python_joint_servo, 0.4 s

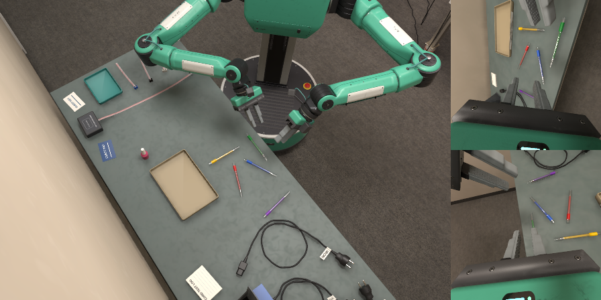R joints 76 39 -73 119 -122 66 37, 591 -39 126, 51 48 -72, 68 -73 0, 22. L joints 96 41 -93 106 -105 46 -66, 665 57 157, 50 -53 -69, -44 53 -73, 30. Torso joints 533. Camera 1372 -21 1472, -43 -8 -90, -17 99 0
right.servo_j([1.322, 0.681, -1.269, 2.078, -2.126, 1.153, 0.654])
right.gripper.move(0.022)
left.servo_j([1.672, 0.711, -1.623, 1.854, -1.824, 0.799, -1.155])
left.gripper.move(0.030)
torso.move(0.533)

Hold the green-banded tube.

finish()
